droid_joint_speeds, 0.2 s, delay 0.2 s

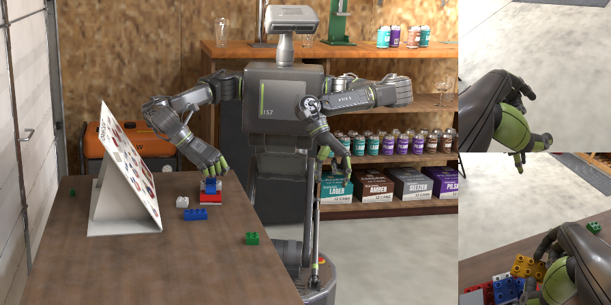R joints 76 38 -64 66 114 -83 -28, 531 -164 827, -39 21 -90, 47 88 1, 18, tips 16 20 107, 18 62 108, 6 44 65, -10 41 59, -22 41 53. L joints 103 28 -103 99 65 -102 150, 551 169 844, 32 -9 -94, -25 -97 1, 37, tips 15 -11 125, 15 -83 125, 6 -43 74, -10 -40 66, -21 -39 59. Torso joints 243. Base. Camera 2023 77 1382, -94 -13 -31, -14 99 2

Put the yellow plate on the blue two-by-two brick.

[0.06, -0.12, -0.05, -0.17, 0.12, -0.48, -0.55, 0.85, 0.000, 0.000, 0.000, 0.000, 0.000, 0.000, 0.000, 0.000, 0.000, 0.000, 0.000, 0.000, 0.000, 0.000, 0.000, 0.00, 0.00, 0.00, 0.00, 0.00, 0.00, 0.00, 0.61, 0.000, 0.000, 0.000, 0.000, 0.000, 0.000, 0.000, 0.000, 0.000, 0.000, 0.000, 0.000, 0.000, 0.000, 0.000, 0.000, 0.000, 0.000, 0.00]
